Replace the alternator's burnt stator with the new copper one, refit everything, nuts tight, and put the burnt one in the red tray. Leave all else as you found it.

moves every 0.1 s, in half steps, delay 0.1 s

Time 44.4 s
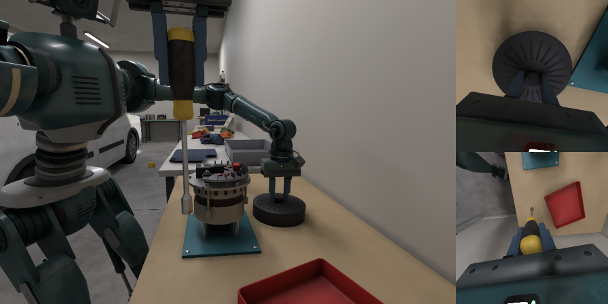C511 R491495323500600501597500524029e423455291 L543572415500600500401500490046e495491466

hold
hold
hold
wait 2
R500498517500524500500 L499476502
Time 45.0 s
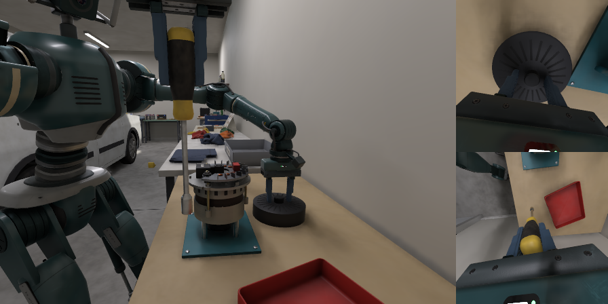C511 R491495323500600501598500522029e423455291 L543572415500600500400500490052e495491466

R499498537502550501500 L496452505500500500463
R500496560503576502500 L488430523500496500500
R499494574505594504500e516470525 L475428546500490500500
R500492580505602504500 L463446572500482500500
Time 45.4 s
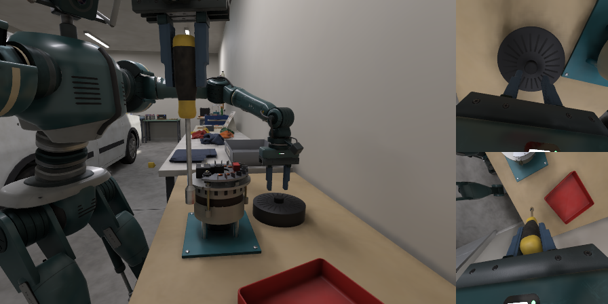C511 R491494335500600503596501472029e426451295 L541559420501600500401501487031e495482476

R498492582505604504500 L451472591500478503500
R500494580505606506500 L446486597500476503500e468472606
R500494580505608506500 L445490599500476500500e460474603
R500494580505608506500 L449492594500478500500
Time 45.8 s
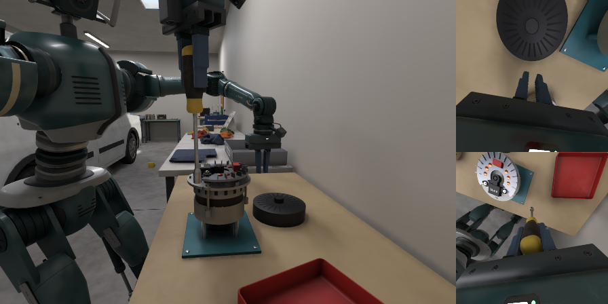C511 R491493352501600506548505413029e430443302 L530555440501600500405501470015e488475499

R500494580506608509500e515460546 L452494584499480502500
R500494580507606510500e513456552 L463496565500484503500
R500494580506606509500e512458554 L476498545502488501500
R500494580504608511500e511458558 L489498522
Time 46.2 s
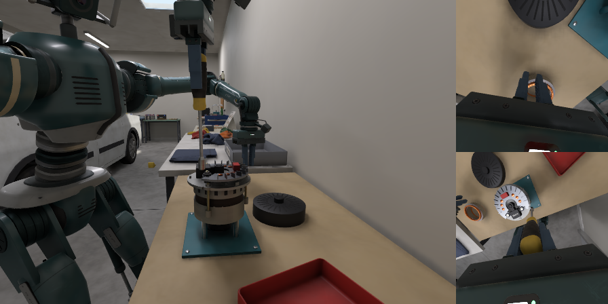C511 R490492372501600509462509408029e434435313 L522553455501600500409500458015e480475513

R500494580506606512500e507458563
R501494578508606513500
R501494578508606513500
R500494573506600515500
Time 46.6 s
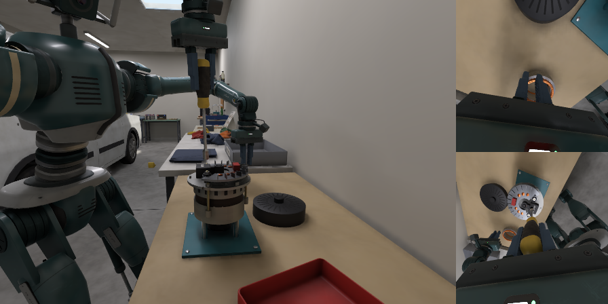C511 R490491389502599513408507462029e435426327 L522553455500600500409500458015e479474513

R499496567505596514500
R499504547504574511500
R499510527504550508500
R500508510502526504500
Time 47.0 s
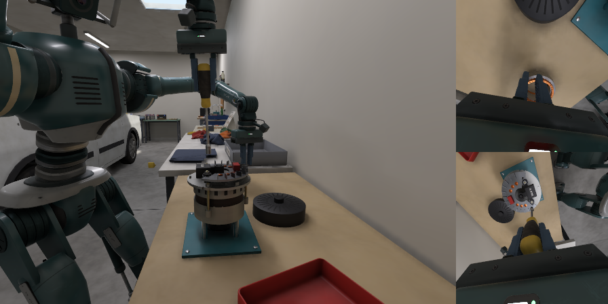C511 R490492398502599515400501508029e435422338 L522553455500600500409500458015e479474513

hold
hold
hold
hold
R497516478
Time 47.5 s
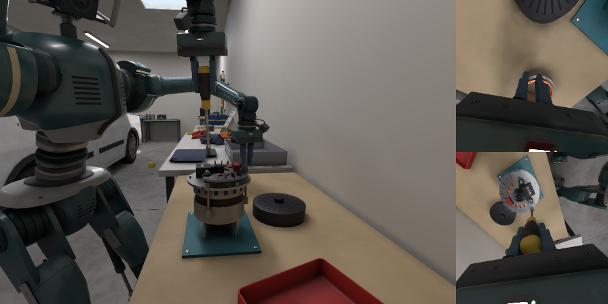C511 R490492398502599515401500512029e435422339 L522553455500600500409500458015e479474513

R493532460
R495528466
R498516489502500501500
R500508500
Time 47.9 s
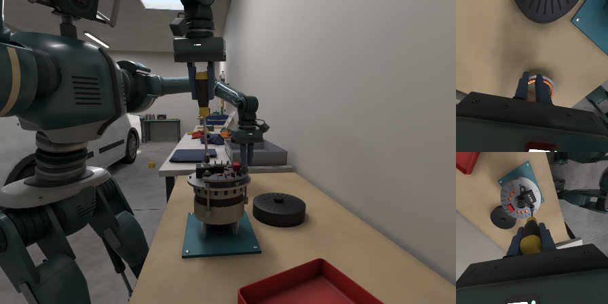C511 R489497392502599515401500512029e434423334 L522553455500600500409500458015e479474513

R500504500
R500502500
hold
hold
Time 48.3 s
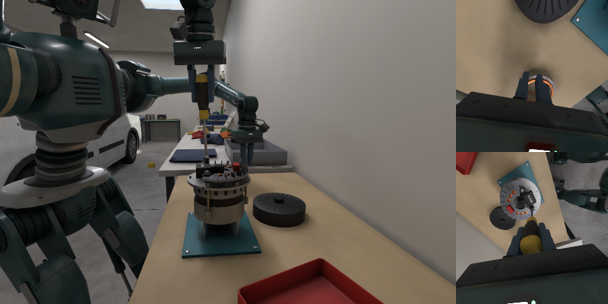C511 R489498392502599516401500512029e434423334 L522553455500600500409500458015e479474513

R500502500
hold
R498504499
R500504500498500499500
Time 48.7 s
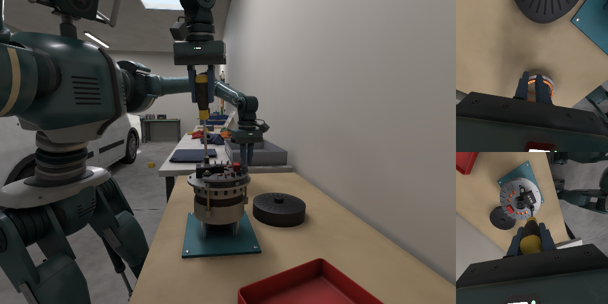C511 R489498392502599516401500511029e434423334 L522553455500600500409500458015e479474513

hold
R500504500
hold
R500502500
R501500498
R501500496
R499500494
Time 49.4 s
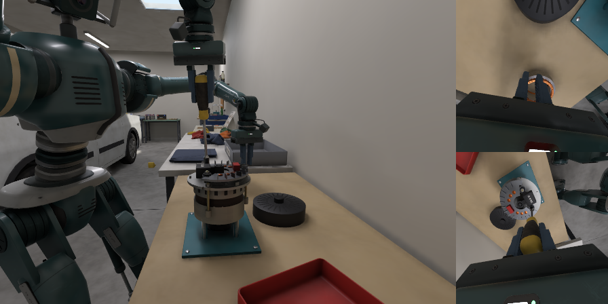C511 R489498392502599515401500511029e434423334 L522553455500600500409500458015e479474513

R499502494
hold
hold
L500500500
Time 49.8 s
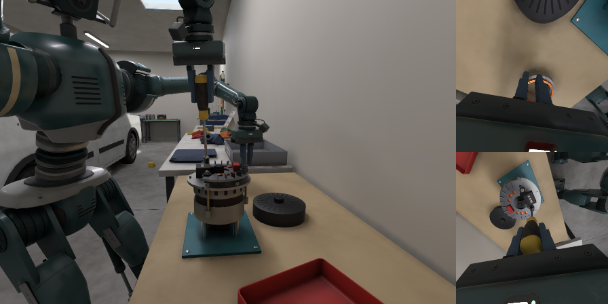C511 R489499392502599517401500511029e434423333 L522553455500600500409500458015e479474513

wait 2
R500502503496496499500
R500502510496490499500
R503500520490492500500
R504500525487492500500
